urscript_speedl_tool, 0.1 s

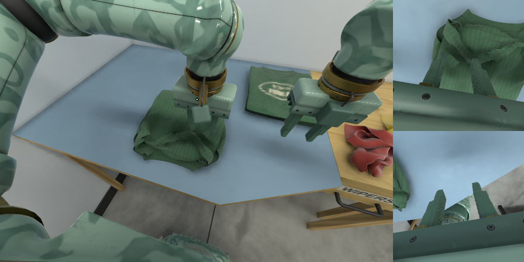R 232 267 196, 1 100 0, 97 -1 -26, 44. L 15 279 223, 0 100 0, -95 0 32, 40. Base. Head 17 53. Camera 1239, 0 80 60, 100 0 0

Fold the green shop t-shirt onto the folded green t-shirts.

speedl(in_tool([-0.003, 0.013, 0.006, 0.02, -0.01, 0.15]), a=5) # right
rq_move(153) # right
speedl(in_tool([0.015, -0.027, 0.012, 0.00, 0.00, 0.00]), a=5) # left
rq_move(163) # left
set_base([0.000, 0.000, 0.00])
set_head([0.00, 0.00])
